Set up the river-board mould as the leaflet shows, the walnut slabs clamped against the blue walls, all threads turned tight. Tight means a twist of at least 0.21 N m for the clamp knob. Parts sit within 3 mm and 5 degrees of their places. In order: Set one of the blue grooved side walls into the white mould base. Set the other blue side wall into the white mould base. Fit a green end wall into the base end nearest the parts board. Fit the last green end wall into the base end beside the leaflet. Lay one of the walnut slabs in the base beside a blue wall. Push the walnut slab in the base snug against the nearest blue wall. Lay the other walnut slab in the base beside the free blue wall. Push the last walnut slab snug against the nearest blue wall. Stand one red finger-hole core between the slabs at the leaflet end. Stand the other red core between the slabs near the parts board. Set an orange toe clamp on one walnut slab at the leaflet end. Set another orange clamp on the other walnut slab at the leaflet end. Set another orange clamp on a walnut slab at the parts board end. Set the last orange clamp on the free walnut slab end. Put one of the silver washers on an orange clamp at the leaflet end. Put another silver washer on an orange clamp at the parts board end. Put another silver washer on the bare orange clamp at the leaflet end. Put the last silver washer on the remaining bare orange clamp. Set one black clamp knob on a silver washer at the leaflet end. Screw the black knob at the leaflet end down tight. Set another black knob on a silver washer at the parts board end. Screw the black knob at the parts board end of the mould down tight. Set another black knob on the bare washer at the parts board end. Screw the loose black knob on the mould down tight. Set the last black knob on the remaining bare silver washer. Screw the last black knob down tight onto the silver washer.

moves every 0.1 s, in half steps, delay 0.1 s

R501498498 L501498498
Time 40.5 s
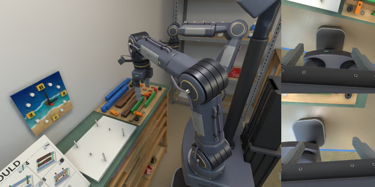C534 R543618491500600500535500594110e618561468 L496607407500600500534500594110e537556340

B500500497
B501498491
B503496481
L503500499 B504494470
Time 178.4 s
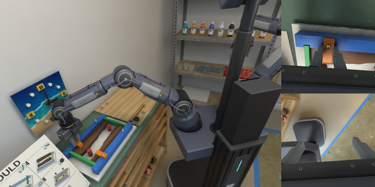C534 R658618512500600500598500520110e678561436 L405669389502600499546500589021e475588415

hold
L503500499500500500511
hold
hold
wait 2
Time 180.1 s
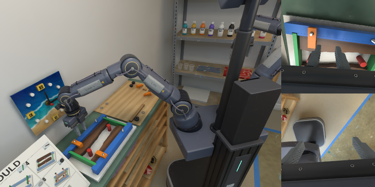C534 R658618512500600500598500520110e678561436 L414657401502600499541500591032e486576420

L572502587500488500500
L573502588500488500500
L575502589502488501500
L573500588502488501500
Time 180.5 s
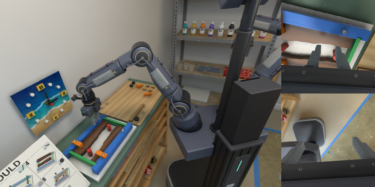C534 R658618512500600500598500520110e678561436 L429658419501600499533501594032e499565423

L573500588500488500500
L573502588501488498500
L572502587501490498500
L572502587500488500500
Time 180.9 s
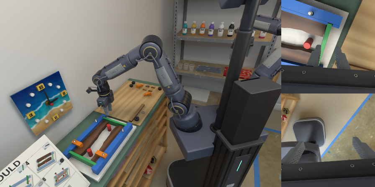C534 R658618512500600500598500520110e678561436 L444658437501600499525501597032e509560422

L570502586500488500500
L572502587502488501500
L573502588503488499500
L572502587501488498500
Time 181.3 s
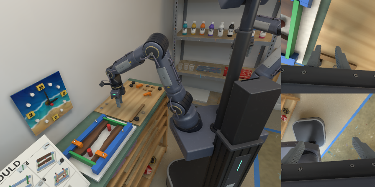C534 R658618512500600500598500520110e678561436 L458659456500600499517501599032e513558420

L572502587500488500500
L572502587500488500500
L572502585502488501500
L573502588503488499500
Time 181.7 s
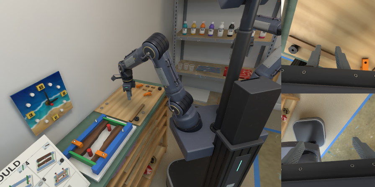C534 R658618512500600500598500520110e678561436 L473659474500600499509501600032e512559422

L572502587503488499500
L570502586500488500500
L570504586500488500500
L569510584500488500500e479518559
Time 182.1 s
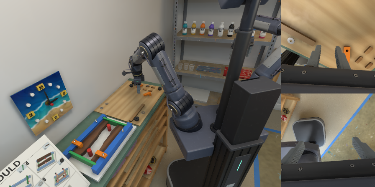C534 R658618512500600500598500520110e678561436 L488660493500600500500500600032e508561429

L556524564502490501500
L540538546503494499500
L522536524
L507528508501498498500
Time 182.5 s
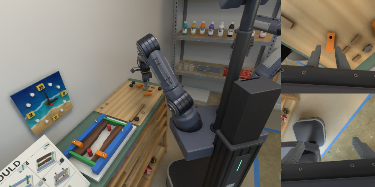C534 R658618512500600500598500520110e678561436 L499665507500600500493500600032e505564441

L501514498
L499504497
hold
hold
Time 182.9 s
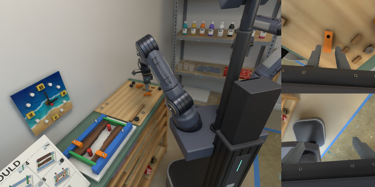C534 R658618512500600500598500520110e678561436 L500669509501600500492500600032e504566444

hold
hold
L499500497
hold
hold
L499498497
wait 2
L502508496
L502518496
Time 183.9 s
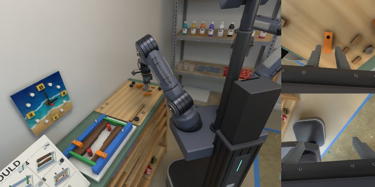C534 R658618512500600500598500520110e678561436 L500669508501600500492500600032e504566444

L502530496
L501534498
L501534498
L501526498
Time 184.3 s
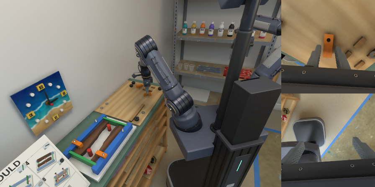C534 R658618512500600500598500520110e678561436 L500676508501600500492500600032e502567447

L500518496
L499510497
hold
hold
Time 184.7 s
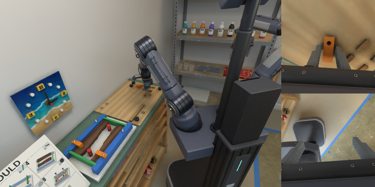C534 R658618512500600500598500520110e678561436 L500679508501600500492500600032e502568449

L501500498
hold
L501500498500500500468
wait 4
L501498498
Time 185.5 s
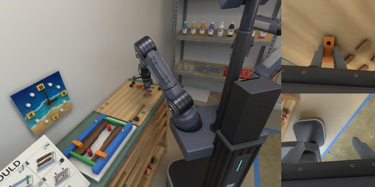C534 R658618512500600500598500520110e678561436 L500680508501600500492500600021e501569450

hold
hold
L496486494
L490476489502502501500
L471468468501506503500
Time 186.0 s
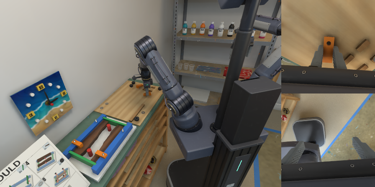C534 R658618512500600500598500520110e678561436 L500678508501600500493500600021e502568449

L452468446502510505500
L436472430502512505500
L428476419504514506500
L426480418501516507500
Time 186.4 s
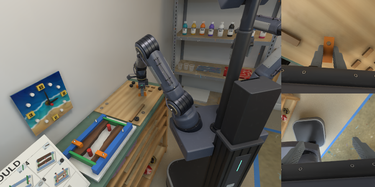C534 R658618512500600500598500520110e678561436 L489672496497600502500498600021e504564438

L426482418501516507500
L424482417501516507500
L426482418503516508500
L428482419503516508500
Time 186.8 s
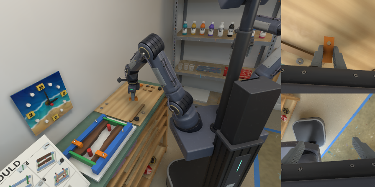C534 R658618512500600500598500520110e678561436 L474668479493600504512497599021e508561426

L426482418501516507500
L424482417500516509500
L426482418500516509500
L426482418500516509500
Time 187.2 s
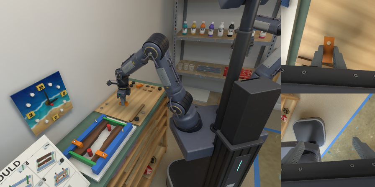C534 R658618512500600500598500520110e678561436 L458665463488599506523496597021e513559420

L424482417500516509500
L424482417500516509500
L425482420500516509500
L427482421500516509500
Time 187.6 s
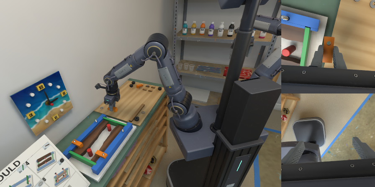C534 R658618512500600500598500520110e678561436 L443661445483598509534498594021e513558419

L429482422500516509500
L437490428499514506500
L448498442499510506500
L466508464500508504500
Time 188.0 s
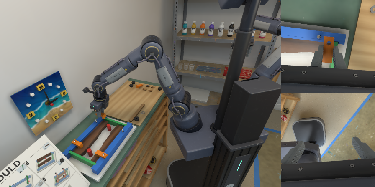C534 R658618512500600500598500520110e678561436 L429659430479597511543499590021e508560421

L483514481
L494510493
hold
hold
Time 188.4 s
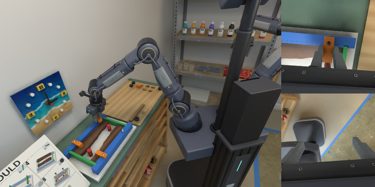C534 R658618512500600500598500520110e678561436 L425661426478597511546500589021e504562422

hold
hold
hold
L504500502
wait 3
L501500498
L501504498
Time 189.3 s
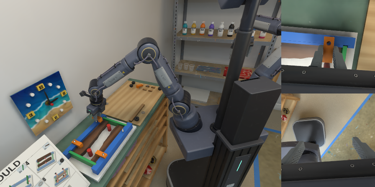C534 R658618512500600500598500520110e678561436 L425661427478597511546500589021e504562422

L501510498
L501512498
L501510498
L501510498
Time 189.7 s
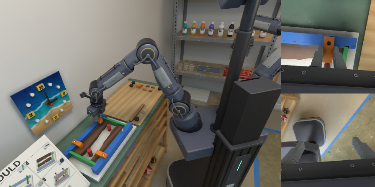C534 R658618512500600500598500520110e678561436 L425663427478597511546500589021e503563422

L503510499
L503510499
L503510499
L500512500
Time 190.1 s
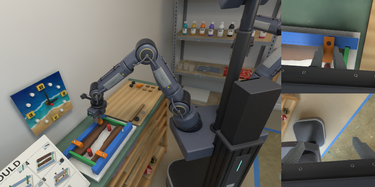C534 R658618512500600500598500520110e678561436 L425665427478597511546500589021e502563422

L500510500
L500510500
L503510499
L503510499
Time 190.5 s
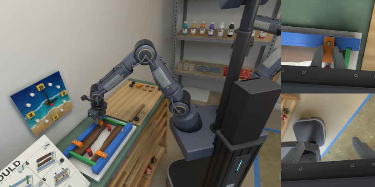C534 R658618512500600500598500520110e678561436 L425668427478597511546500589021e501564423

hold
hold
L501500498500500500511
hold
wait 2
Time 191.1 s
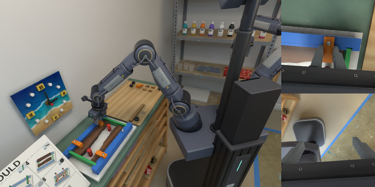C534 R658618512500600500598500520110e678561436 L425669427477597512546500589021e501564423

hold
hold
hold
hold
L502486501
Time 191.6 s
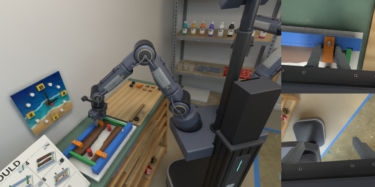C534 R658618512500600500598500520110e678561436 L425669427478597511546500589032e500565423

L504472506500498500500
L514452522501494498500
L526444543502488496500
L538458569503482495500
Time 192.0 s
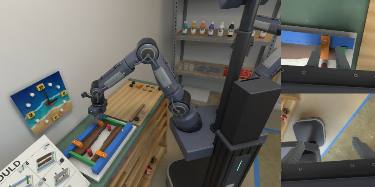C534 R658618512500600500598500520110e678561436 L427662430478597511543499590032e504563422

L549484588503476493500
L554500596502474490500
L553502598502472490500
L553502598502472490500
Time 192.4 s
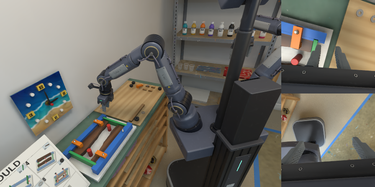C534 R658618512500600500598500520110e678561436 L437659448482598509527496596032e510560421

L553502598502472492500
L555504599502472492500
L555504599502470492500
L552502596502472492500
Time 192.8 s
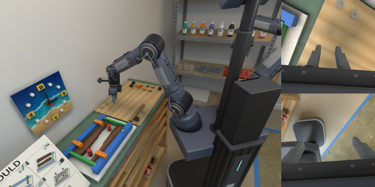C534 R658618512500600500598500520110e678561436 L448660469486599507507494600032e509560424

L552502596502472492500e477512529
L553502598502472492500
L554504596501470494500
L554502596501472494500
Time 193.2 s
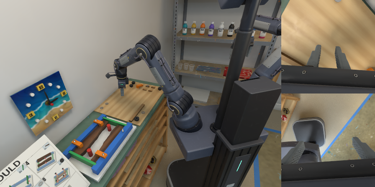C534 R658618512500600500598500520110e678561436 L458660489490599505487494599032e505563431

L554502596501472494500
L552502596501472494500
L553502598499472493500
L554502596499472493500
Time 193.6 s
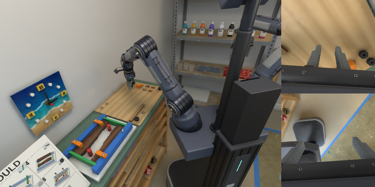C534 R658618512500600500598500520110e678561436 L469661510494600503467495594032e502566443

L553502594501472494500
L554504596501472494500
L551506593498474495500
L543520578498478495500
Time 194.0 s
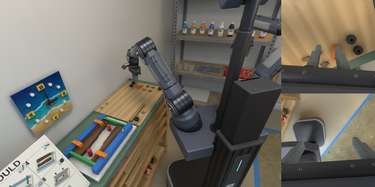C534 R658618512500600500598500520110e678561436 L480662530498600501448498586032e502572458

L531530557499484497500
L517532530501490498500
L508524511
L502512501
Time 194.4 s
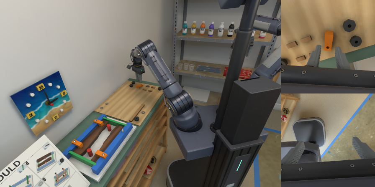C534 R658618512500600500598500520110e678561436 L485668541500600500439500580032e504579471

hold
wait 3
L499498497
L498498495
hold
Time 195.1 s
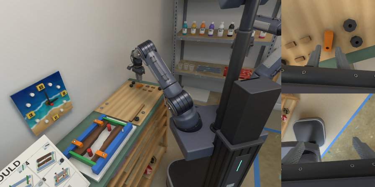C534 R658618512500600500598500520110e678561436 L485669541500600500440500580032e504580471

hold
hold
L501508498
L501518498
L501530498
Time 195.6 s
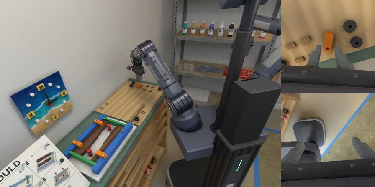C534 R658618512500600500598500520110e678561436 L485670541500600500440500580032e503580471

L501536498
L499534497
L499528497
L501518498
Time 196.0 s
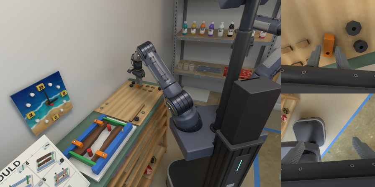C534 R658618512500600500598500520110e678561436 L485677541500600500440500580032e503582473

L500510500
hold
hold
hold
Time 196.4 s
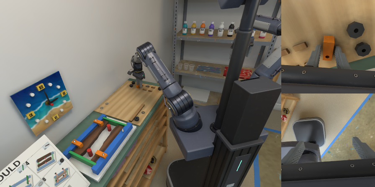C534 R658618512500600500598500520110e678561436 L485680541500600500440500580032e502583474

L501498498500500500468
hold
hold
hold
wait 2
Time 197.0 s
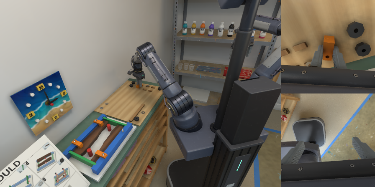C534 R658618512500600500598500520110e678561436 L485679541500600500440500580021e502583474

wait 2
L499486493
L499474484500504500500
L492468456499510497500e488474459
L488470428497518496500e482466440
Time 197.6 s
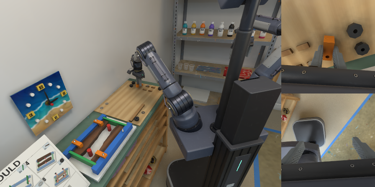C534 R658618512500600500598500520110e678561436 L485676539500600500441500581021e503582473

L481472405498522495500
L481480396498526495500
L479484390498526495500
L478484388496526494500
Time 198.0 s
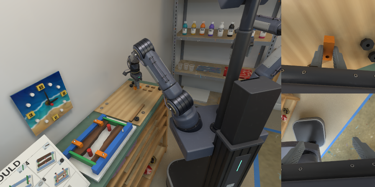C534 R658618512500600500598500520110e678561436 L481672519504600498456503590021e499574458

L480484389497526492500
L479486390499526493500
L479486390499526493500
L478484388498528495500
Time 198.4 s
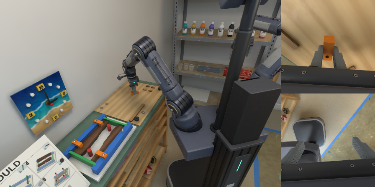C534 R658618512500600500598500520110e678561436 L477669496508600497473505596021e500567442

L481484391499526493500
L481484391499526493500
L479484390499526493500
L481484391499526493500
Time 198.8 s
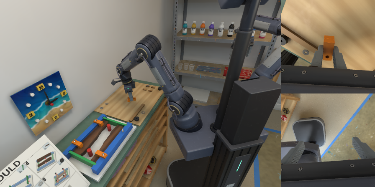C534 R658618512500600500598500520110e678561436 L473666474512599495492506600021e505562429

L479486390499526493500
L479486390499528493500
L479484390501526494500
L479484390502526492500
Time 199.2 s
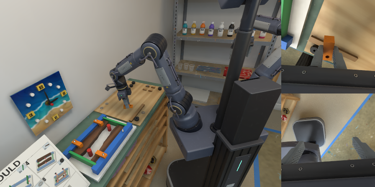C534 R658618512500600500598500520110e678561436 L468663451516598492512506599021e511559421

L480484389502528492500
L479484390502528492500
L480486393502526492500
L480486393502526492500
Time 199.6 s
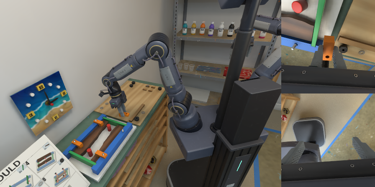C534 R658618512500600500598500520110e678561436 L464660428520598491530503595021e515558418

L483494406501522494500
L486502422500518496500
L491510449499512497500
L494514475501508498500
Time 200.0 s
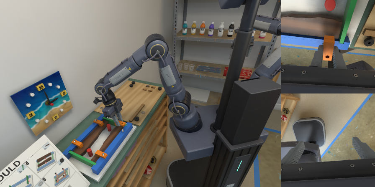C534 R658618512500600500598500520110e678561436 L461659410523597489544500590021e513559419

L498510490
hold
hold
hold
hold
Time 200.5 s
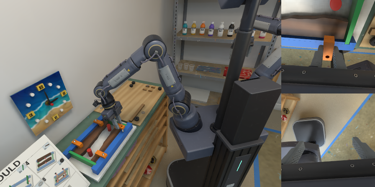C534 R658618512500600500598500520110e678561436 L460661408523597488546500589021e511559420

hold
L502500501
L501500503
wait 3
L503502499
L503506499
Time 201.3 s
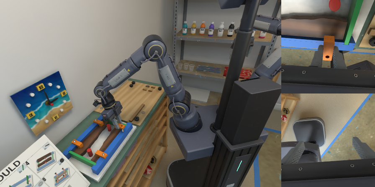C534 R658618512500600500598500520110e678561436 L460661409523597488546500589021e511559420

L503510499
L503510499
L501510498
L501510498
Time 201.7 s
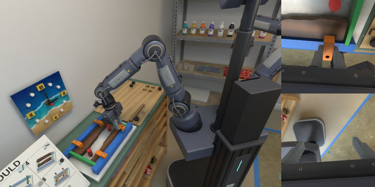C534 R658618512500600500598500520110e678561436 L461663409523597488546500589021e510560420

L501512498
L503512499
L502512501
L500510500
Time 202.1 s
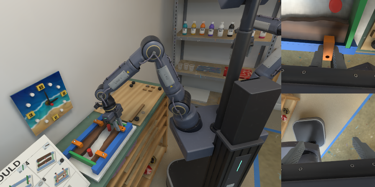C534 R658618512500600500598500520110e678561436 L461665408523597488546500589021e508560421

L500510500
L501510498
L501510498
L501510498
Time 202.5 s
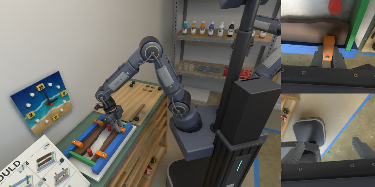C534 R658618512500600500598500520110e678561436 L461668408523597488546500589021e507561421

hold
hold
L502502501500500500511
hold
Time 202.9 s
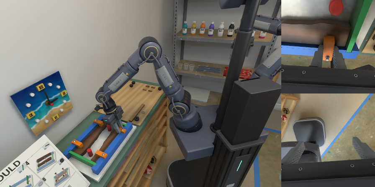C534 R658618512500600500598500520110e678561436 L461669408523597488546500589021e506561421

hold
hold
L501500498
hold
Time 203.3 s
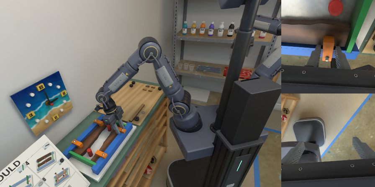C534 R658618512500600500598500520110e678561436 L461669409523596488546500589032e506562421

hold
hold
L502486501
L505472504500500500503
L514454522503504504500
